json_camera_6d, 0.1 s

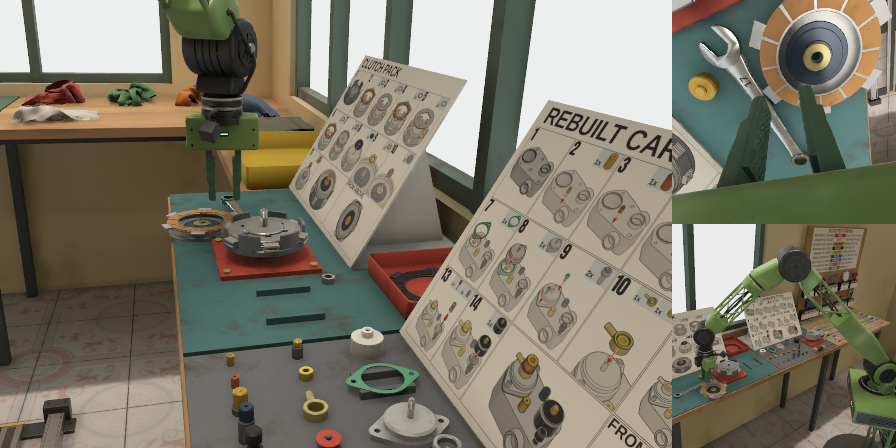R -183 -40 1010, -3 95 32, -98 3 -18, 28. Base. Camera 1154, 4 -94 -33
{"arm": {"position": [-0.183, -0.040, 1.010], "rotation": [0.181, 0.325, -0.928, -0.983, 0.028, -0.182], "gripper": 0.028}, "base": [0.000, 0.000, 0.000]}

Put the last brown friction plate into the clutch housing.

{"arm": {"position": [-0.211, -0.044, 1.040], "rotation": [0.133, 0.333, -0.934, -0.991, 0.014, -0.136], "gripper": 0.028}, "base": [0.000, 0.000, 0.000]}
